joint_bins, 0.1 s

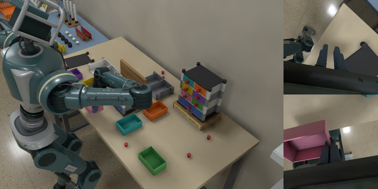R joints 95 45 -108 139 -80 77 -89, 215 -138 91, -31 0 -95, -1 -100 0, 2. L joints 116 116 -124 133 -105 90 -48, 233 429 61, -1 -1 -100, 93 37 -1, 16. Torso joints 402. Base. Camera -220 -1080 1088, 46 59 -66, 80 -60 2

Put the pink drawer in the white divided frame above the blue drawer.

128 127 128 128 128 128 129 1 128 129 128 128 128 128 127 38 128 128 127 128
